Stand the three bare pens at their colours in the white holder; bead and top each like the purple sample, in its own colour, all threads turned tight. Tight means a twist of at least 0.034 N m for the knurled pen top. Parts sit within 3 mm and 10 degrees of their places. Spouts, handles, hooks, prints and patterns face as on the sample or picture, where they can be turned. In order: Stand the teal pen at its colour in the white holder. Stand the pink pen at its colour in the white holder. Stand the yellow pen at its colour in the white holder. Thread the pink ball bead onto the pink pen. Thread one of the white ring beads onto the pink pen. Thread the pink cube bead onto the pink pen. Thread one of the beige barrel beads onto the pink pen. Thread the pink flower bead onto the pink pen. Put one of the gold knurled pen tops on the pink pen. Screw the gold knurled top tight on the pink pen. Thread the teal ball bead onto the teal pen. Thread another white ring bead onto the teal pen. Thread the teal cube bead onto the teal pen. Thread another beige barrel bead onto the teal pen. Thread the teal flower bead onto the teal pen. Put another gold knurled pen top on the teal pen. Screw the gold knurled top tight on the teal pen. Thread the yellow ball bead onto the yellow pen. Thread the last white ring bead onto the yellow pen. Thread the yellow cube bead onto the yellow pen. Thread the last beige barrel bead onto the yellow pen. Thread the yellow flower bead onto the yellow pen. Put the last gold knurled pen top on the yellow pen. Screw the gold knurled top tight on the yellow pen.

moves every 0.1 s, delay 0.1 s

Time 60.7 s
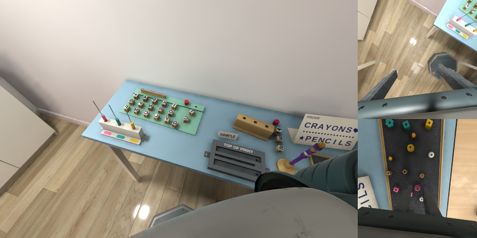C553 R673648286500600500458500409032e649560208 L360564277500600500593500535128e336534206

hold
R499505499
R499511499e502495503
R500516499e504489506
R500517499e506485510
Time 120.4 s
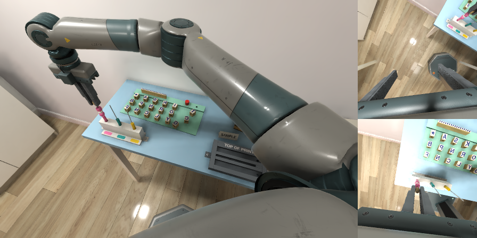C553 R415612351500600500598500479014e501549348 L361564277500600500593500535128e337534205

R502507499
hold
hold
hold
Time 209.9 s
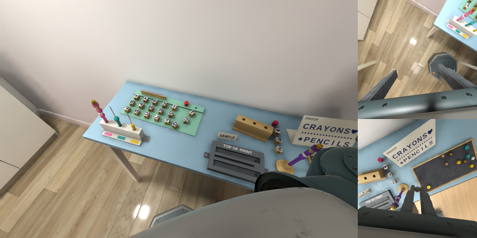C553 R637602310501600499567499425017e652517229 L360566277500600500593500535128e336535205

R424486543501492501500
R421492536501492501500e514514572
R417496528500493502500
R415499520500493502500
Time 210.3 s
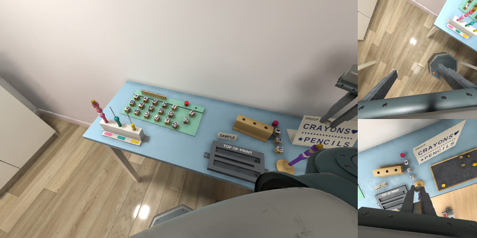C553 R615598322501600500572499431017e656518246 L360566277500600500593500535128e336535205

R415499515500493502500
R422500511500493501500
R430500510500494501500
R438500509500495501500
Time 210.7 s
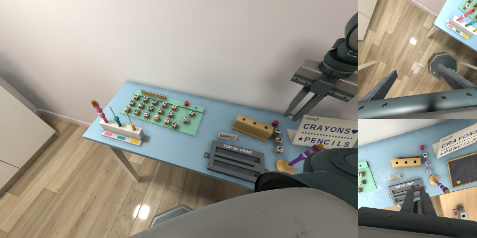C553 R585598327501600500578499438017e657533282 L360566277500600500593500535128e336535205

R442500509500495501500
R445500508500495501500e461566590
R445499508500495501500e453551584
R439499508501495500500e442532584
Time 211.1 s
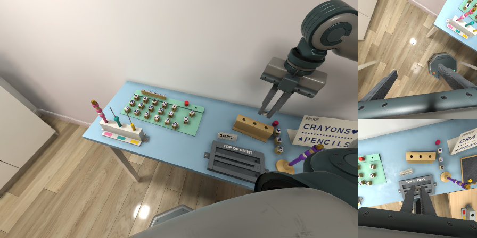C553 R567598330500600499581500442017e646555311 L360566277500600500593500535128e336535204

R430499509501494500500e433516584
R422499510501493500500e426497581
R417498512500492500500e424479573
R415498512500492500500e420472565
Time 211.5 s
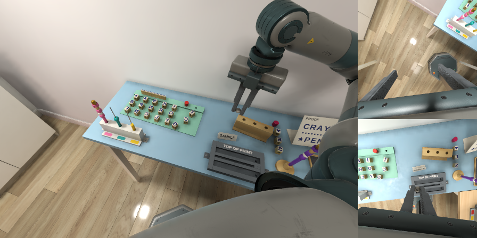C553 R542598333500600500585499448017e623557338 L360566277500600500593500535128e336535204

R414498512500493501500e417470556
R414499512501493501500e417475547
R413499513501493501500e415483540
R413500513500492502500e414491532
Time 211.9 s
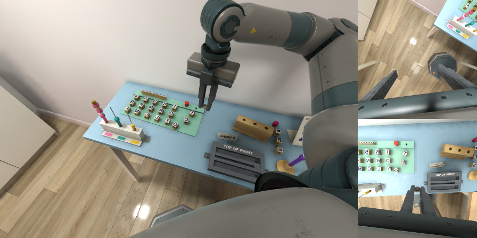C553 R514598338501600500589499455017e595549355 L360567277500600500593500536128e336535204

R413500513500492502500e415485524
R413500513500492502500e416484517
R413500513501493502500e418488512
R413500513500493502500e418496507
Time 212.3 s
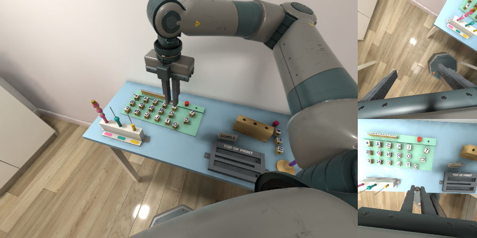C553 R489598341501600500593499462017e573544361 L360566277500600500593500535128e337535204

R413499513500492502500e418499502
R414500513500492501500e419501497
R414501512500492502500e417499491
R418502508500493502500e422501487
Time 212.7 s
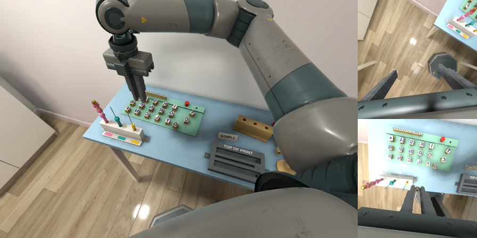C553 R461598345502600499595498470017e546542362 L360566277500600500593500535128e337535204

R424503503501494502500
R439505499501495502500
R457508498501496502500
R475509499500497502500
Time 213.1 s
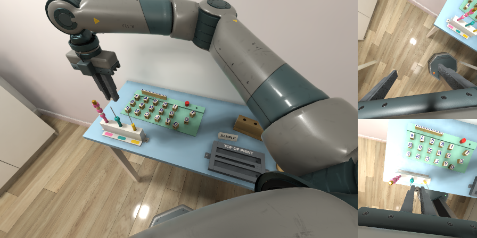C553 R437599346502600500597498477017e522541357 L361566277500600500593500536128e337535204

hold
hold
hold
hold
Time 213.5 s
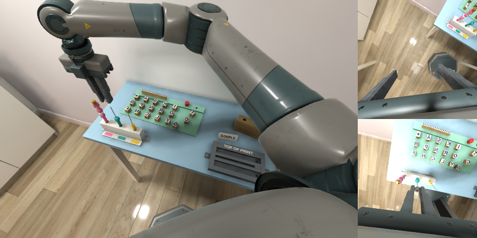C553 R432601346500600500598500479017e516543355 L361566277500600500594500535128e337535204

hold
hold
hold
R503499499
hold
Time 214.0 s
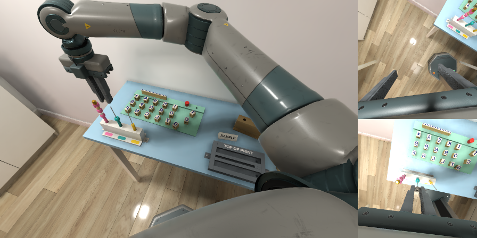C553 R432601346500600500598500479017e517543355 L361566277500600500593500536128e337535204

hold
hold
R502500499
R502507498
R502515498
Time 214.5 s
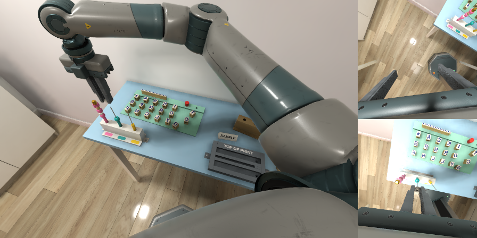C553 R432601346500600500598500479017e517543356 L361566277500600500594500535128e337535204

R502519498
R501518499
R501514499
R502511499
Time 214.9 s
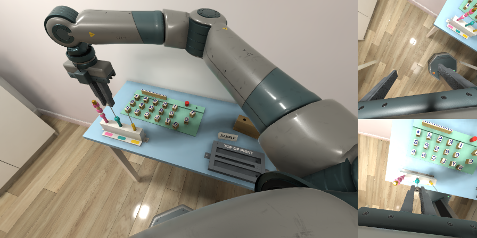C553 R432607346500600500598500479017e517547356 L361566277500600500593500535128e337535204

R502506499
hold
hold
hold
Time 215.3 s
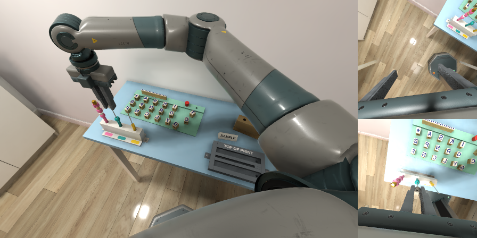C553 R432610346500600500598500479017e517548356 L361566277500600500593500535128e337535204

R501506499
R501514499
R501523499
R501527499
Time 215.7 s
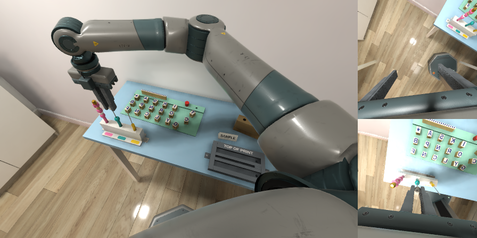C553 R432613346500600500598500479017e517550356 L361566277500600500593500535128e337535204

R502529500
R501528500
R501524499
R501518499
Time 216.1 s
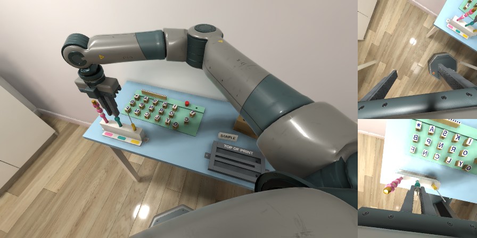C553 R432623346500600500598500479017e517556356 L361566277500600500593500535128e337535204

R502511499
hold
hold
hold
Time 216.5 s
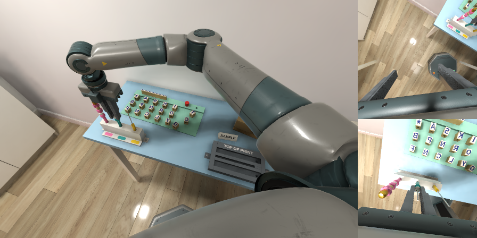C553 R432626346500600500598500479017e517558356 L361566277500600500593500535128e337535204

hold
R501499500500500500511
hold
hold
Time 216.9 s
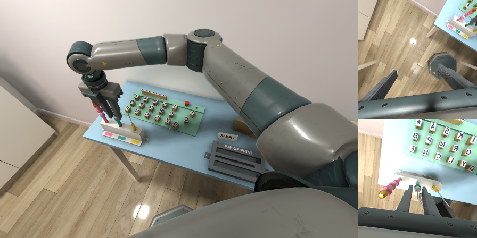C553 R432626346500600500598500479028e517558356 L361566277500600500593500535128e337535204

hold
R502497499
R502488499
R501476499
R501458499
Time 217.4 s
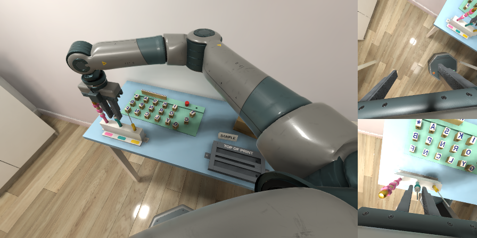C553 R432624346500600500598500479028e517556356 L361566277500600500593500535128e337535204

R504443499
R521437501
R541442502500501500500
R563460500500503500500
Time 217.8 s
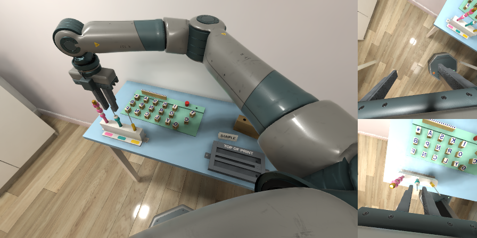C553 R435607346500600500598500479028e522545357 L361566277500600500593500535128e337535204

R579477498500505500500
R587491494499507500500
R590497490499509499500
R590500488499510499500
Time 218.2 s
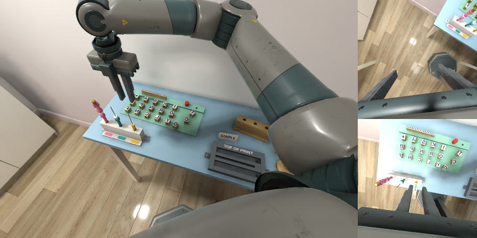C553 R459599346499600501596501473028e546543362 L361566277500600500594500535128e337535204

R590500486499511499500
R590501486499511499500
R591501486499512499500
R591501487499512499500e588501480
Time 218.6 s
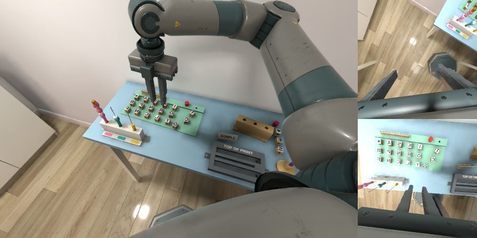C553 R488599342499600501592501462028e574544361 L360566277500600500593500535128e337535204

R591500487499512499500
R591500487499511499500
R591500486499511499500
R590501486499511499500
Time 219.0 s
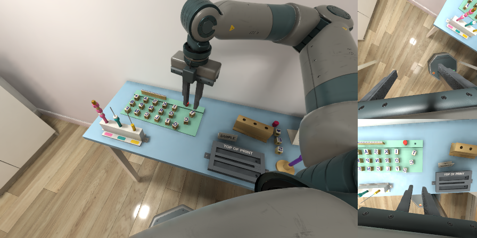C553 R517599339499600500587501450028e604545350 L360566277500600500594500535128e337535203

R590500486499511499500
R590500486500511499500
R590500487500512499500
R590501486500512499500
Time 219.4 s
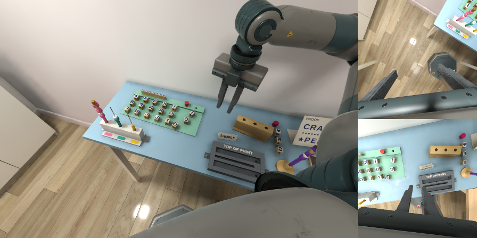C553 R546599335499600500580501440028e633547328 L360566277500600500594500535128e336535204

R590500487499512499500
R590500486500511499500
R589499487500511499500e546504397
R589499487500511499500e535506399 Le500501503
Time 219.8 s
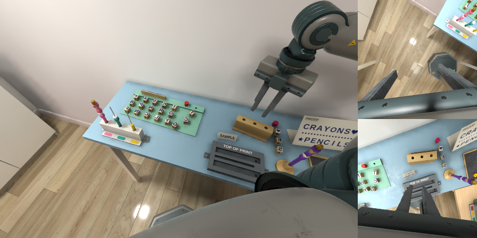C553 R575599331499600500571500430028e654548295 L360566277500600500593500535128e336535204

R588499487500511499500e525508406
R588500487500511499500
R588501486500511499500e508497417
R589501487500511499500e503488424
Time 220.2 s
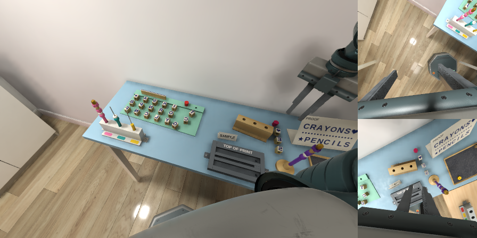C553 R604599328499600500562500421028e661550264 L360566277500600500594500535128e336535205

R589499486500511499500e499480431
R589499484500512499500e496483440
R587500481500512499500
R585504474500511499500
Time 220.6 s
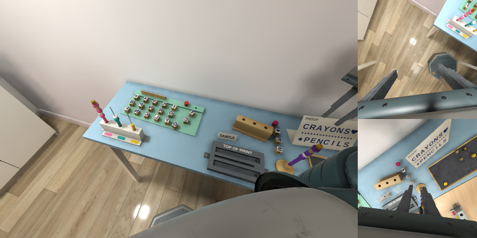C553 R633600324499600500551500414028e660545243 L360567277500600500593500535128e336535205

R582509467500511498500e491499453
R580515463501511498500e490504456
R577521460500511499500e491508463
R575528461500511499500e492508470
